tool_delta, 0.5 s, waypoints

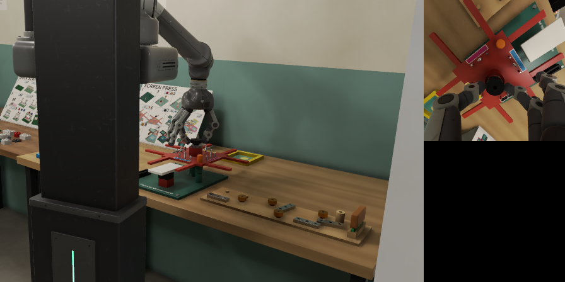R -39 323 1437, 0 100 0, -96 0 -29, 38, tips 0 -31 176, 30 95 177, 0 30 178, -30 94 176. Base. Camera 1267, 1 22 97, 100 -5 0

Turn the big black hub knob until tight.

R503501498500500462511t500494500i500527483m500505500r500528483
